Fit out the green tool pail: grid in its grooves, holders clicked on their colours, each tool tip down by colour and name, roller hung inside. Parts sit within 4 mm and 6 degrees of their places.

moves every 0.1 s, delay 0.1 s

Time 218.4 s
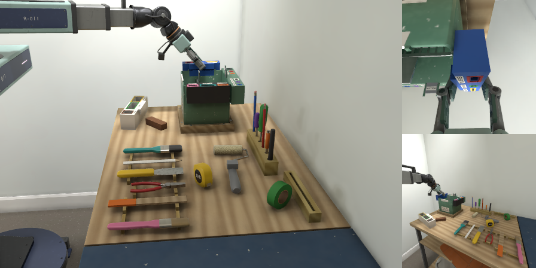C522 R500588628564576506490500600044e441543615

R500507500
R500507500
R500507500
R500507500
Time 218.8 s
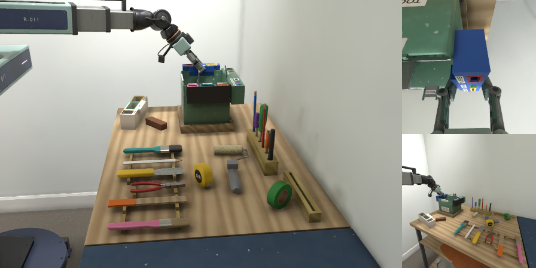C522 R500590628564576506490500600044e441545615

R500506500
R500506500
R500507500
R500508500
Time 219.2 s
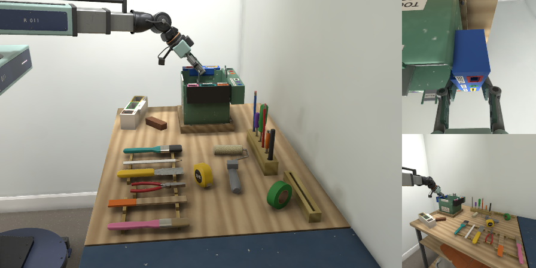C522 R501592628564576506490500600044e441546615

R500510500
R500512500
hold
hold
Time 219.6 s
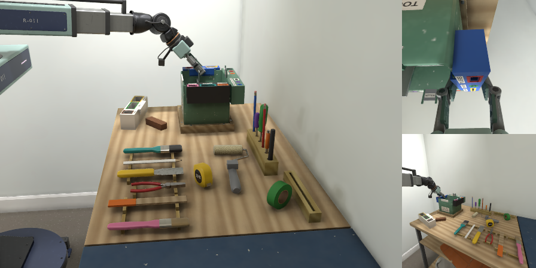C522 R500592628566575506490501600044e441547615

R500506500
R500500500
R500499499
R500499499501500501511
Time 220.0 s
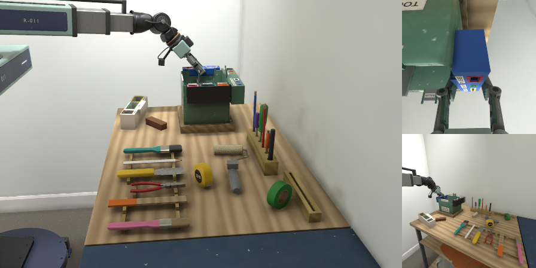C522 R500592628565576506490501600044e441547615

hold
hold
R500500500
R499499500
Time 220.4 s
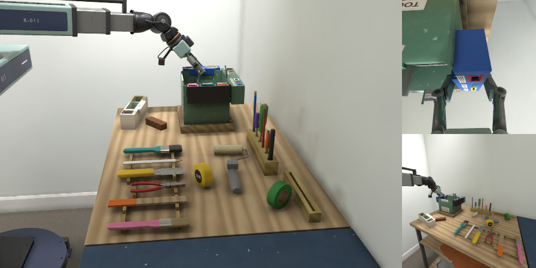C522 R500592628564576506490500600055e441546614

R495495500
R490488499
R483480499
R479474498500501501500
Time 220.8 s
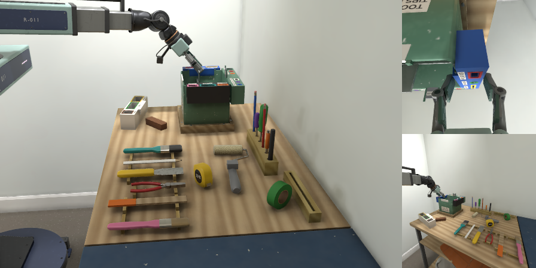C522 R498588628564576506490500600055e438543614

R483476497499501507500
R492482496498500515500
R505492496497500524500
R513498496497500531460
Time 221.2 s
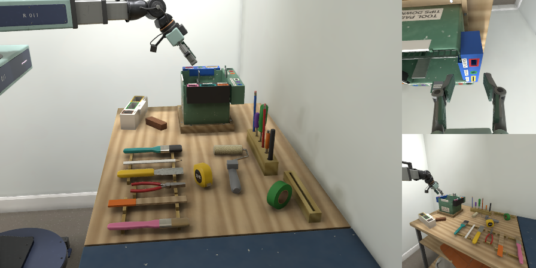C522 R493582626556583505491500600055e437536614

R517502496497500534460
R518502495497500534460
R516502496497500530500
R513502497498500524460
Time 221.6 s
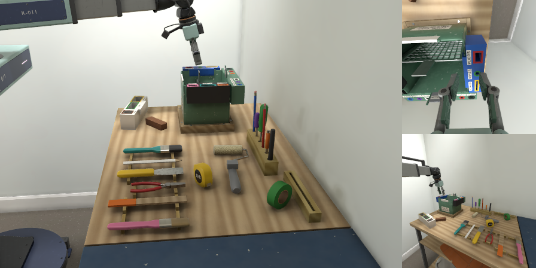C522 R499582625515599501491500600015e468527616

R508506498499500516500
R504511499499500509500
R502514499
R501514500
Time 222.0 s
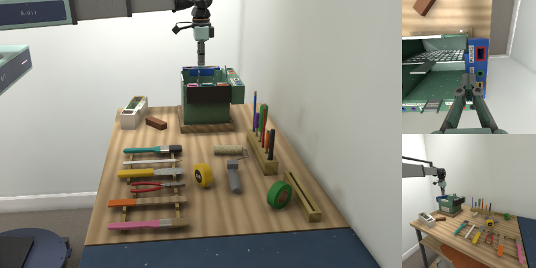C522 R502585624500600500491500600000e478529616

R500514500
R500513500
R500514500
R500517500
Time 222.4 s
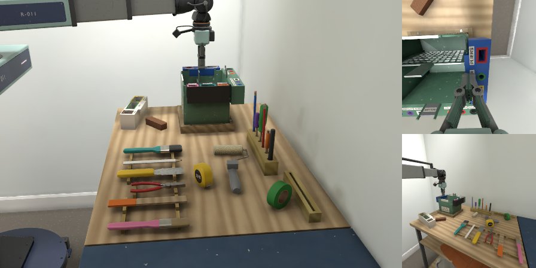C522 R502587624500600500491500600000e478531617

R500518500
R500517500
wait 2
R500512500
R500506500500500500510
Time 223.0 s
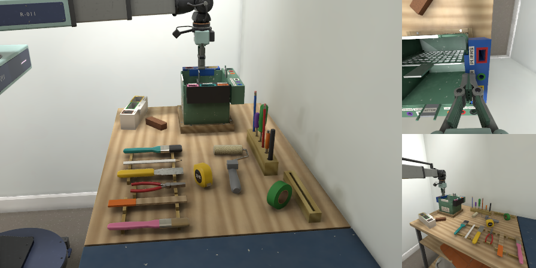C522 R502587624500600500491500600000e479531616

R500500500
R500494500
R498489500499501500500
R494484499499504500500
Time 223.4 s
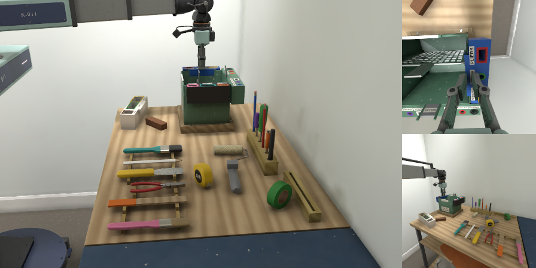C522 R502586624500600500491500600015e478530616

R485486496500512500500
R476489493500520500500
R466491489500528500500
R459492488500533500500
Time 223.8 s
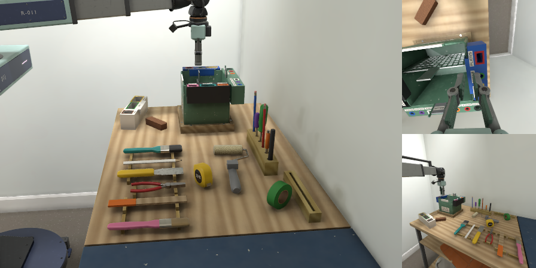C522 R497582623500600500503500600016e474526615

R455494487500536500500
R454497487500538500500
R454503486500538500500
R454509486500538500540
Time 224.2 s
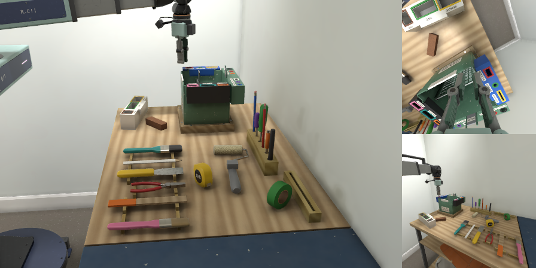C522 R480580618500600500550500587016e454525609

R454517486500538500540
R454524487500538500540
R454533487500538501540
R454539487500538501519
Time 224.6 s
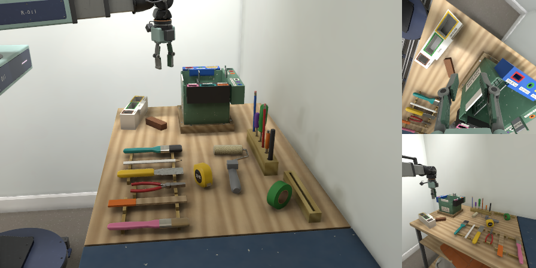C522 R466585613500600500580500560054e442529605

R454544487500537501500
R456545487500536500500
R460542488500533500500
R467536490500528500500
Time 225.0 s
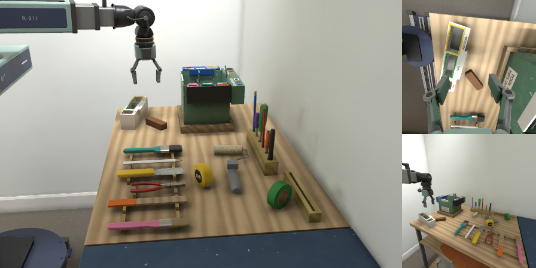C522 R447602608500600500599500512073e422544599

R478529494500519500500
R488522497500510500500
R496514499
hold
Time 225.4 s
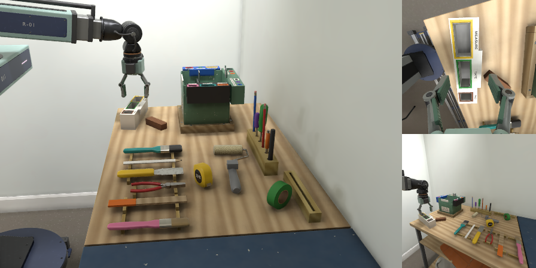C522 R440611606500600500600500491073e417550598

hold
hold
R500505500
R500511500
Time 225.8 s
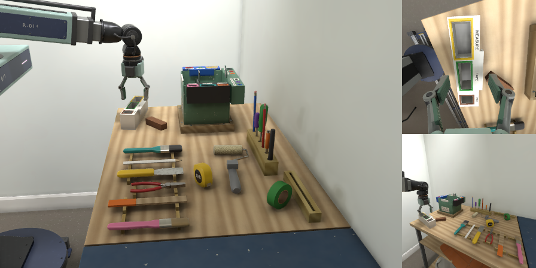C522 R440613606500600500600500490073e417552598

R500518501
R500522501
R500521501
R500516501
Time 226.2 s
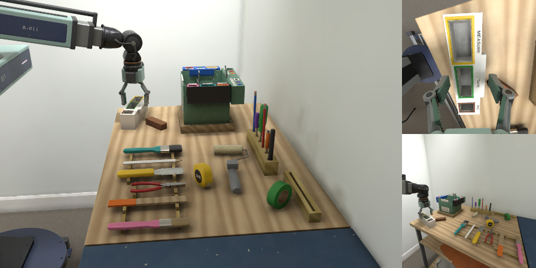C522 R440620606500600500600500490073e417558598

R500509500
hold
R500501500
R500500500499500500460
R500500500499500500460
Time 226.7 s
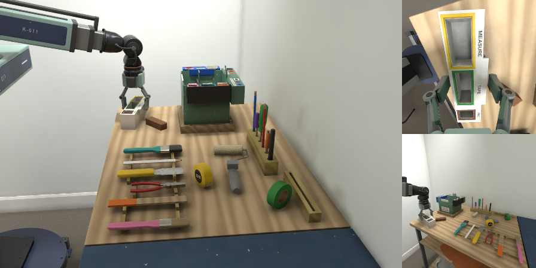C522 R440622606500600500600500490073e417559598

R500500500500500500460
R500500500500500500460
R500499500500500500490
R500494500500500500490
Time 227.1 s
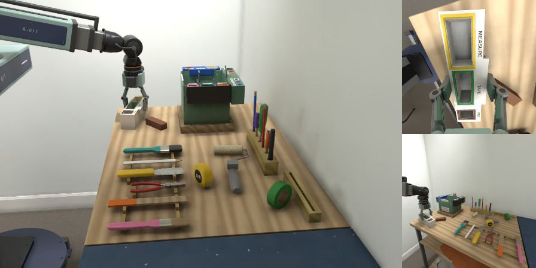C522 R440622606500600499600500490060e417559599

R500486500500500500490
R504476499500499500500
R510468498500498500500
R522462495500497500500
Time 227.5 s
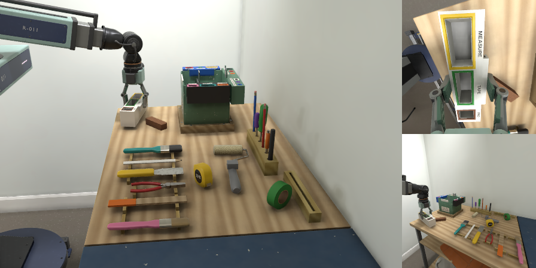C522 R440617606500600499600500491060e418554598

R533459493500495500500
R542455491500494500500
R547453490500493500500
R548452490500493500500
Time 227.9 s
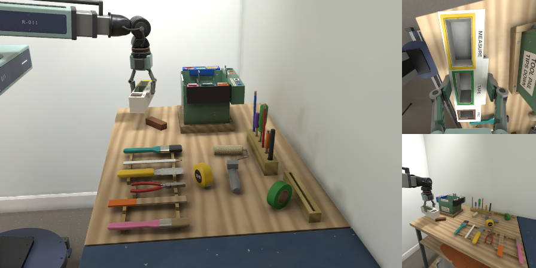C522 R452602604500600500600500497060e431541596

R548452490500493500500
R546455491500493500500
R542461491500494499500
R533481493500495499500
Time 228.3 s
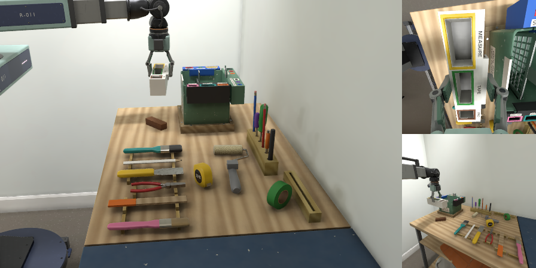C522 R467586601499600500600501505060e443530595

R523501495
R513515497500498500500
R505518499
R501512500
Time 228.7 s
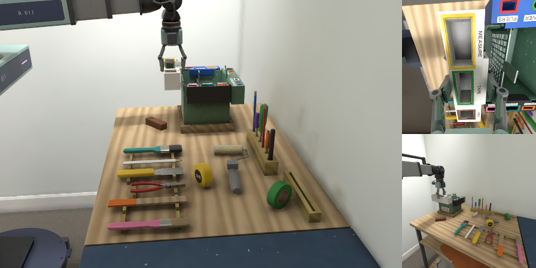C522 R477585598500600500600500510060e453529593

hold
hold
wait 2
R502501500
R504502500499500500500
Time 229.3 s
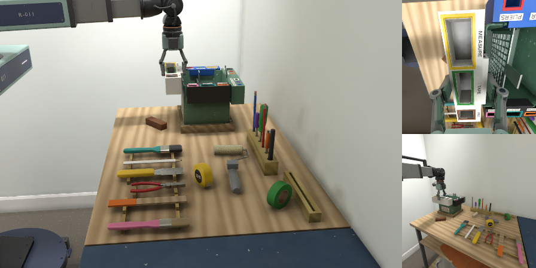C522 R477587598500600500600500510060e453531593

R505503500
R504505501
R502506500
R501507500
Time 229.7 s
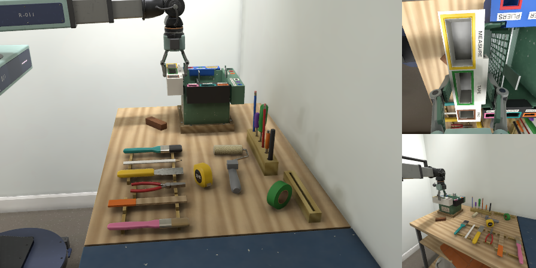C522 R478588599500600499600500510060e454531594

R500506500
R500506500
R500506500
R500507500
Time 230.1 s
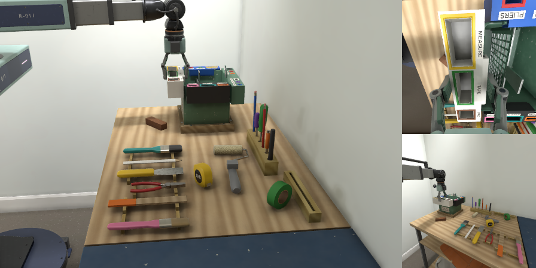C522 R479590599500600499600500510060e454533594

R500507500
R500507500
R500507500
R500507500
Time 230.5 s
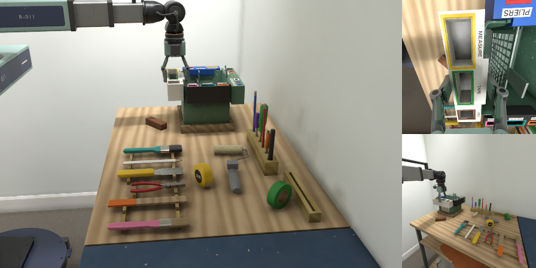C522 R479593598500600499600500510060e454536594

R500510500
R500512500
R500512500
R500512501500500501500
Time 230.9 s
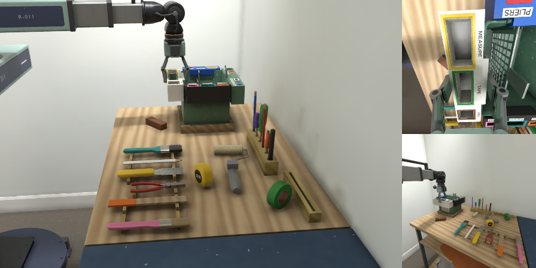C522 R479593598501600499600499510060e454536593

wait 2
R500505501
R500499501
R500498501
R500498501500500501511
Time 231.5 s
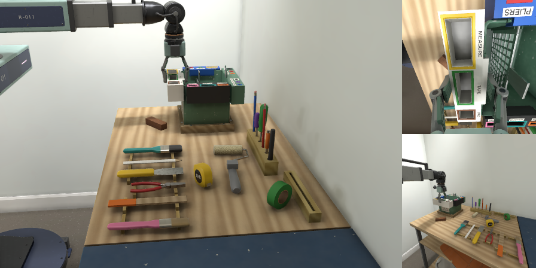C522 R479593598500600499600500510060e454536593

hold
hold
hold
R500499500
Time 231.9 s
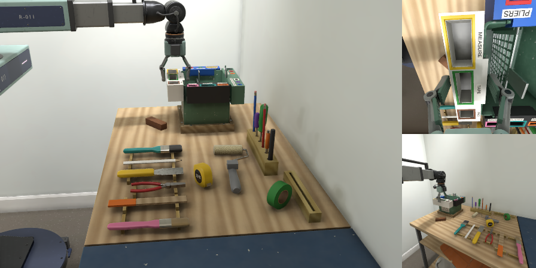C522 R479592599499600499600501510071e455535594

R500492500
R500484499500501500500
R499476494500503499500
R496473486501507499500
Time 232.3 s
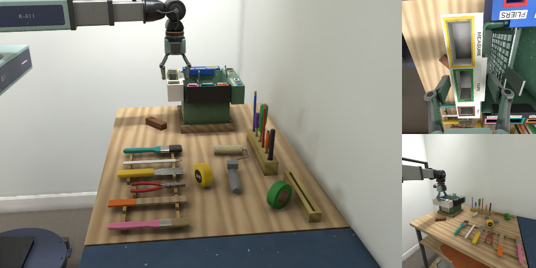C522 R479589598499600499600501509071e454531593

R491479469503515497500
R487490452504523496500
R483498438505530495500
R482501432506533495500
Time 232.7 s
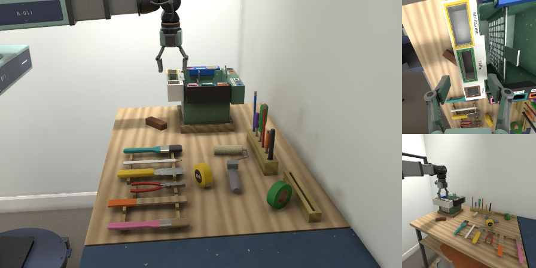C522 R476582589502600502600498493071e450527584

R481505431507535495500
R481509430506535495500
R481516431506534495500
R482522433505533495460
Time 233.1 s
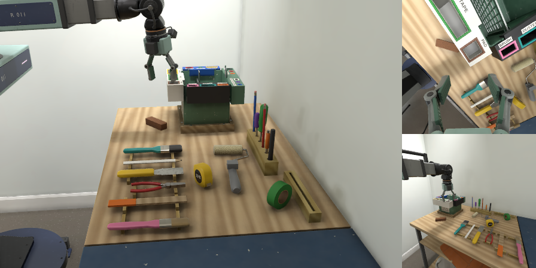C522 R469584562512599508585494448071e435530556

R483529436505532495460
R484535438505532495460
R484539440505531495460
R484542442505530495500
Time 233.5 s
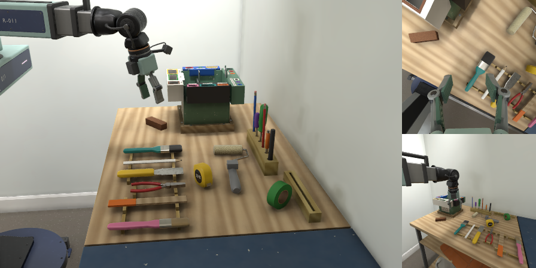C522 R462595539521597509558495418041e425540538

R485543444505528495500
R486542446504527495500
R488537452504524496500
R490531461503520497500
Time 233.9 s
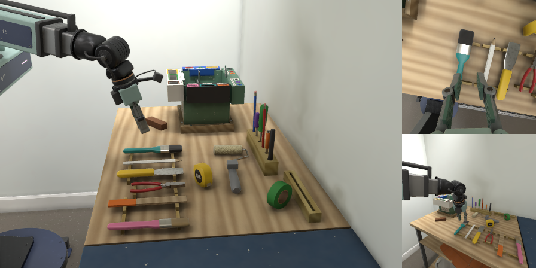C522 R457610518530595506526498403030e417553523

R495525475502513498500
R499520487500507499500
R501513495
hold
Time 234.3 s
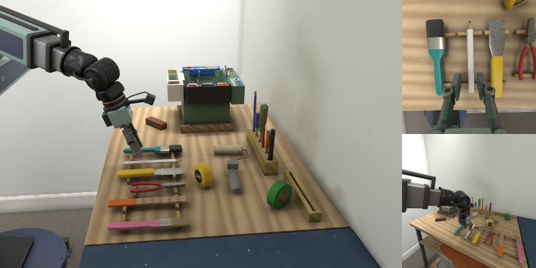C522 R455619510533594504511500401030e415559519

hold
R500500500500500500500
hold
R501500500
R502505500
R504510500
